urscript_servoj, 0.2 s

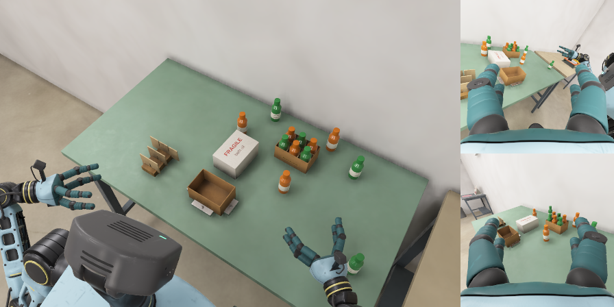R joints -24 8 39 144 -89 66 -132, 400 -256 260, 79 60 -7, 60 -80 -8, 112, tips 19 -66 131, 19 66 131, -19 66 131, -19 -66 131. L joints -26 16 67 130 -51 96 -120, 280 322 287, 54 -84 -7, -76 -53 39, 112, tips 19 66 131, 19 -66 131, -19 -66 131, -19 66 131. Torso joints 743. Base. Camera -35 -237 1141, 53 25 -81, 40 -92 -2
servoj([-0.4163, 0.1446, 0.6790, 2.5073, -1.5565, 1.1434, -2.3125]) # right
rq_move(0) # right
set_thumb([0.019, -0.066, 0.131]) # right
set_index([0.019, 0.066, 0.131]) # right
set_middle([-0.019, 0.066, 0.131]) # right
set_ring([-0.019, -0.066, 0.131]) # right
servoj([-0.4568, 0.2823, 1.1612, 2.2766, -0.8965, 1.6776, -2.0991]) # left
rq_move(0) # left
set_thumb([0.019, 0.066, 0.131]) # left
set_index([0.019, -0.066, 0.131]) # left
set_middle([-0.019, -0.066, 0.131]) # left
set_ring([-0.019, 0.066, 0.131]) # left
set_torso([0.743])
set_base([0.000, 0.000, 0.0000])

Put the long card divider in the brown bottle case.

servoj([-0.4171, 0.1447, 0.6757, 2.5128, -1.5624, 1.1415, -2.3081]) # right
servoj([-0.4554, 0.2850, 1.1607, 2.2676, -0.8958, 1.6804, -2.1023]) # left
set_base([-0.001, 0.017, -0.0197])
